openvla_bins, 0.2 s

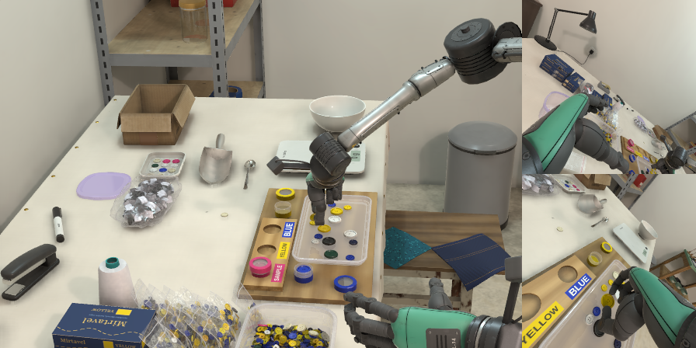R 116 92 1692, 5 90 44, -5 -44 90, 12, tips 17 27 106, 17 65 108, 6 44 64, -10 41 58, -21 41 53. L 174 157 1075, -22 -26 94, 97 -17 18, 96, tips 15 12 123, 21 -106 124, 4 -106 125, -13 -107 122, -28 -104 102. Camera 912, -4 -89 -46

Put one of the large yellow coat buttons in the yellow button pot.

109 117 150 128 113 121 0 128 128 128 128 128 128 128 128 128 128 128 128 128 128 128 128 128 128 128 128 128 255 128 128 128 128 128 128 128 128 128 128 128 128 128 128 128
